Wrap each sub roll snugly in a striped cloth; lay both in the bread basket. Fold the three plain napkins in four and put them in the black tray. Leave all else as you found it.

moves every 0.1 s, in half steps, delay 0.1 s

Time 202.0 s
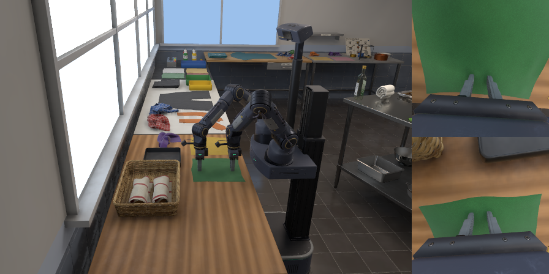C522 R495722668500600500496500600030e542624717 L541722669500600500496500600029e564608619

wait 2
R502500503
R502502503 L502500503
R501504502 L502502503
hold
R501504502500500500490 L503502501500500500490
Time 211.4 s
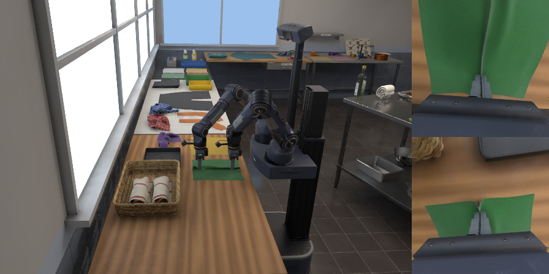C522 R495722668500600500496500600002e542625717 L541722669499600500496500600002e565608620

L502504503
hold
hold
R502506503 L503502501
hold
hold
R502504503 L503504501
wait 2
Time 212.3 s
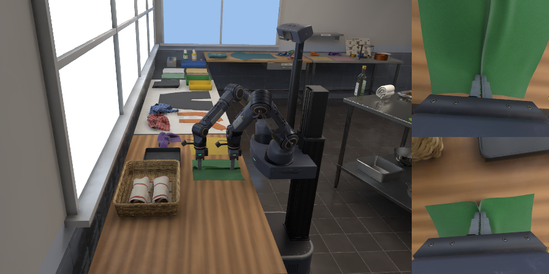C522 R495722668500600500496500600002e542625717 L541722670499600500496500600002e565608620

R501506502
L503502501
hold
R502504503
L503504501
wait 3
R501506502 L503502501
hold
hold
R502504503
hold
L503504501
hold
hold
R501500502 L503498501
R501494502 L503492501
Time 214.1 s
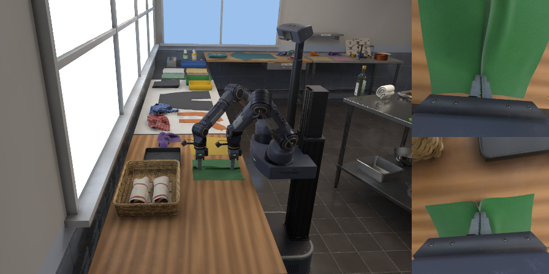C522 R495722668500600500496500600002e542625717 L541722669499600500496500600002e565608620

R501484502 L503484501
R503474501 L504476502
R503468501 L503468501
R502466499 L502466499
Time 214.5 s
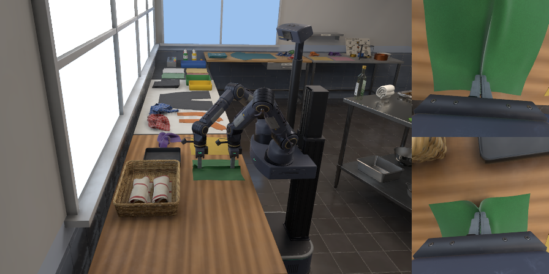C522 R495718667500600500496500600002e543622718 L541718669500600500496500600002e569605620

R500464500 L500464500
R500464500 L500466500
R502464499 L500464500
R502466499 L502466499
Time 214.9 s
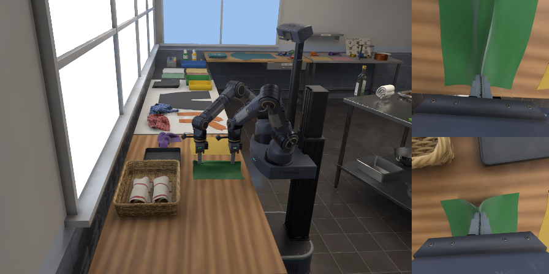C522 R495710667500600500496500600002e545620719 L541710669499600500496500600002e576601620

R502464499 L502466499
R502464499 L502464499
R503464498 L502464499
R502466499 L502466499
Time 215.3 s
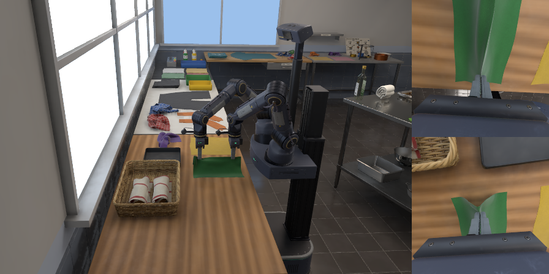C522 R495703666500600500496500600002e546617720 L541703668499600500496500600002e583597621

R502464499 L502466499
R502466499 L503466498
R502464496 L503464498
R502466496 L502464499
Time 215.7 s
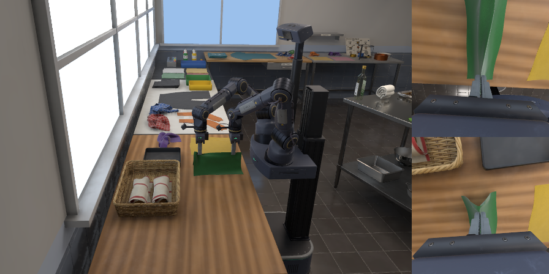C522 R495696665500600500496500600002e547616720 L541695667499600500496500600002e590594623

R502470499 L502470499
R502472499 L503474498
R502478499 L502478499
R503484501 L502484499
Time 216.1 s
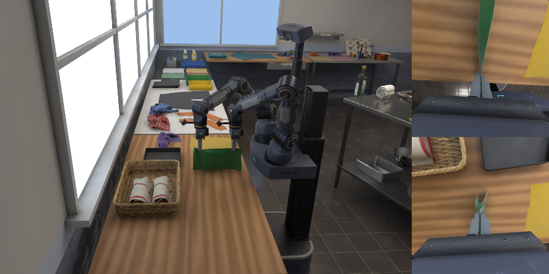C522 R495690665500600500496500600002e548615721 L541690667499600500496500600002e595592625

R501492502
R501496502 L501498502
hold
hold
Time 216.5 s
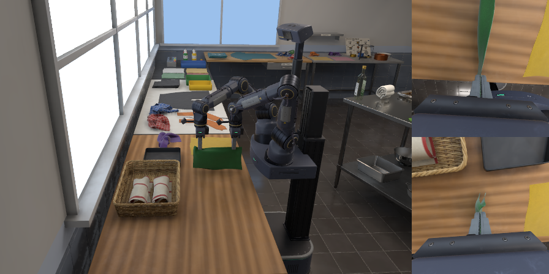C522 R495689665500600500496500600002e548615721 L541689667500600500496500600002e596592626

hold
hold
hold
hold
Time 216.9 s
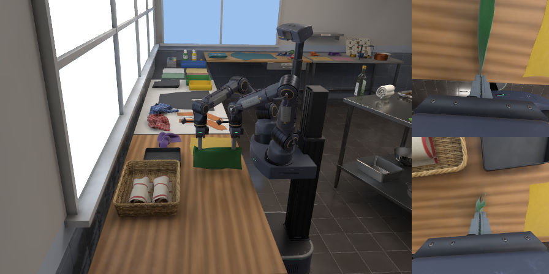C522 R495689665500600500496500600002e548615721 L541689667500600500496500600002e596592626

hold
hold
hold
hold
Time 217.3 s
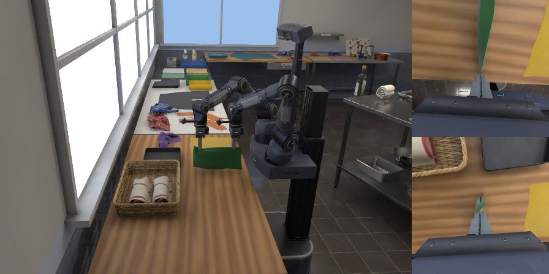C522 R495689665500600500496500600002e548615721 L541689667500600500496500600002e596592626

hold
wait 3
R502502503 L503500505497500499500e487508491
R503504508496500500500 L503504508496500500500
R500508512493500500500 L500510512493500500500
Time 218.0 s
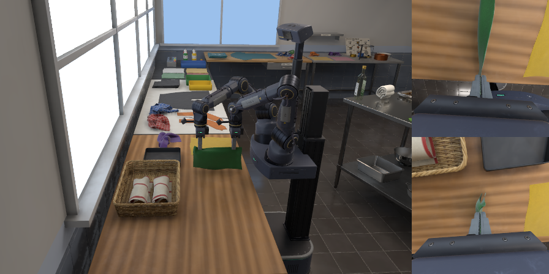C522 R496690665500600500496500600002e548614721 L541689667500600499496501600002e594593624

R501510516490500499500 L501512513490500499500
R500516519490500499500 L502514518489500498500
R501516521488500500500 L501516521487500499500
R501516521488500500500 L500518522488500500500
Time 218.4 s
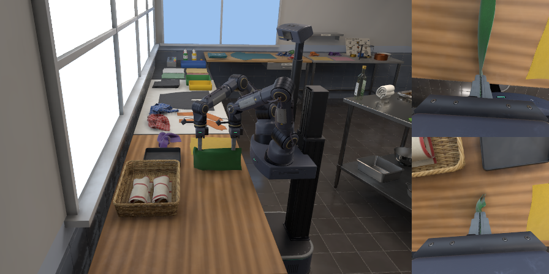C522 R495693668501600493496507600002e547611727 L541692670501600492496508600002e584596624

R501516523488500500500 L501518521488500500500
R501516523488500500500 L502516522490500499500
R501514523490500499500 L501514523490500499500
R502514525490500499500 L502514525491500501500
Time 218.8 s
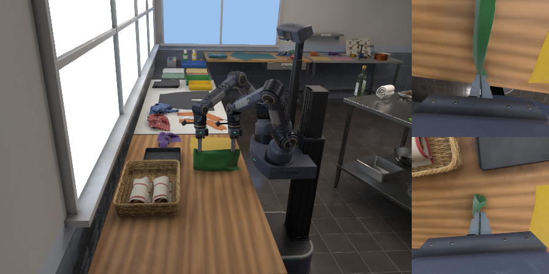C522 R495696672501599484496516599002e546608733 L540696674501599484496516599002e573599627

R501514523490500499500 L502514525491500501500
R501512523491500501500 L502514522490500499500
R501514523491500501500 L501514523490500499500
R502514522490500499500 L501514523490500499500
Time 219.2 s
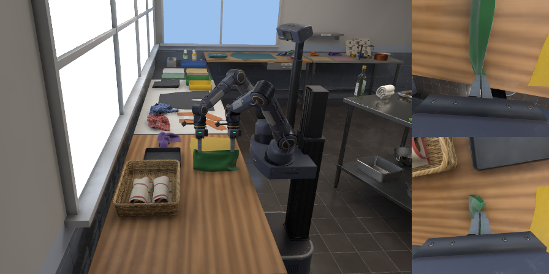C522 R495700677501598478496522597002e545607739 L540700679501597477496523597002e564601632

R501514523490500499500 L501516523488500500500
R501514523490500499500 L502516522489500502500
R501516523488500500500 L502516522491500501500
R501516523488500500500 L501516521490500499500
